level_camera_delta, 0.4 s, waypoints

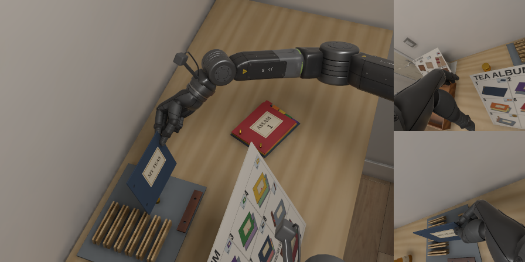R -109 980 771, -30 41 -86, -70 52 49, 0, tips 14 42 124, 16 53 125, 7 45 63, -10 42 56, -22 42 51. L 31 797 240, 0 100 0, 99 0 13, 96, tips 15 12 123, 21 -106 124, 4 -106 125, -13 -107 122, -28 -104 102. Base. Camera 1116, -2 78 63, 100 2 0

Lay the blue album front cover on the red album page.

R580510560483508470501t506532482i507467481m500500500r501499501l500500500 L500500500500500500500 B500500500
